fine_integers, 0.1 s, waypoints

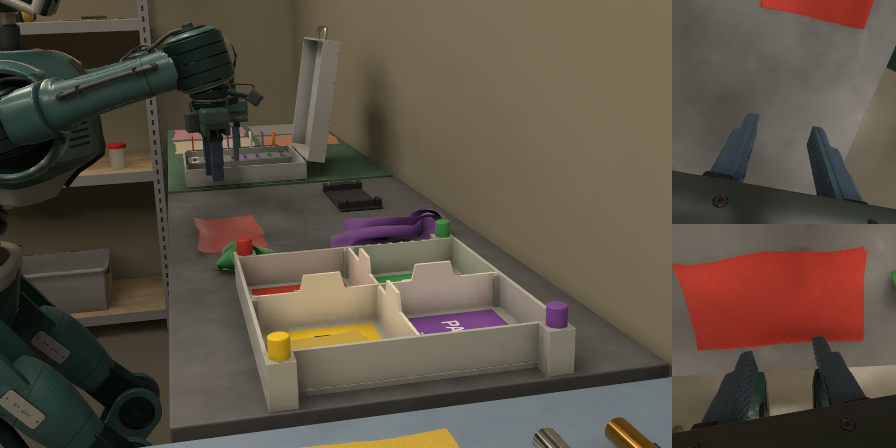R 358 -5 126, 0 1 -100, 17 -99 -1, 50. L 387 232 115, -1 0 -100, -100 0 1, 44. Base. Camera 310 -1491 401, 18 95 -25, 98 -19 -4
35849,-498,12593,-31168,-2620,-73,4953,38738,23180,11547,22136,-22186,-170,4380,0,0,0

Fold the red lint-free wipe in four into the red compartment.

36521,490,13005,-31227,-247,19,4953,39762,24748,12014,22086,-22322,-126,4380,1,-48,-1
